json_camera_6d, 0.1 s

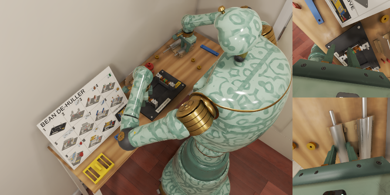R 238 -302 1711, 1 55 83, -66 -63 42, 30. L -16 17 1410, 0 54 84, -3 -84 54, 36. Base. Camera 1286, 0 -55 -83
{"right": {"position": [0.238, -0.302, 1.711], "rotation": [-0.753, 0.552, -0.358, -0.658, -0.626, 0.419], "gripper": 0.030}, "left": {"position": [-0.016, 0.017, 1.410], "rotation": [-0.999, 0.028, -0.022, -0.035, -0.842, 0.539], "gripper": 0.036}, "base": [0.000, 0.000, 0.000]}

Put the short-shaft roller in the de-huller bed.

{"right": {"position": [0.238, -0.302, 1.711], "rotation": [-0.751, 0.554, -0.358, -0.660, -0.625, 0.417], "gripper": 0.022}, "left": {"position": [-0.051, 0.059, 1.383], "rotation": [-0.966, 0.214, -0.146, -0.259, -0.809, 0.527], "gripper": 0.036}, "base": [0.000, 0.000, 0.000]}
